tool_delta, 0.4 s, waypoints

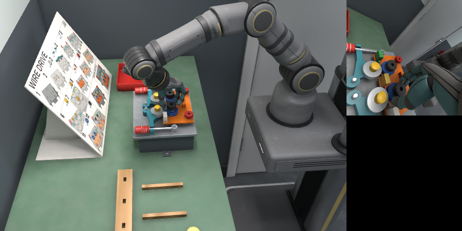R -6 641 790, 0 100 0, 78 0 63, 34, tips 12 16 105, 20 62 105, 6 62 105. Base. Camera 1583, 0 66 76, 100 0 0

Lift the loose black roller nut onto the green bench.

R500500500500500500476t500507500i500492500m500493500 B500500500
